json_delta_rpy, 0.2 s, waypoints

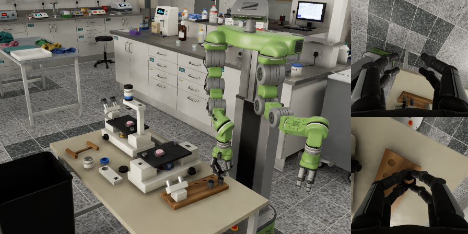R 418 233 90, -4 -2 -100, -41 91 0, 6, tips 19 -11 146, 18 10 146, -18 8 145, -18 -11 146. L 312 605 186, 0 0 -100, 94 33 0, 45, tips 19 31 146, 18 -30 147, -18 -31 146, -18 30 147. Base. Camera 1471 1190 976, -57 -72 -39, -79 62 2

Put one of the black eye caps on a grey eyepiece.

{"right": {"position": {"x": 0.5, "y": -0.3, "z": -8.9}, "rotation": {"roll": 0.0, "pitch": 0.2, "yaw": 0.0}, "grip": 0.00, "thumb": {"thumb_x": -1.0, "thumb_y": 7.9, "thumb_z": -3.3}, "index": {"index_x": 0.0, "index_y": -11.4, "index_z": -4.5}, "middle": {"middle_x": 0.0, "middle_y": -9.5, "middle_z": -4.1}, "ring": {"ring_x": 0.0, "ring_y": 10.3, "ring_z": -4.2}}, "left": {"position": {"x": 0.4, "y": 0.3, "z": -0.3}, "thumb": {"thumb_x": 0.0, "thumb_y": 0.1, "thumb_z": 0.0}, "index": {"index_x": 0.0, "index_y": -0.1, "index_z": -0.1}, "middle": {"middle_x": 0.0, "middle_y": -0.2, "middle_z": 0.0}, "ring": {"ring_x": 0.0, "ring_y": 0.1, "ring_z": -0.1}}, "base": {"forward": -0.1, "left": 0.0, "turn_left": 0.0}}
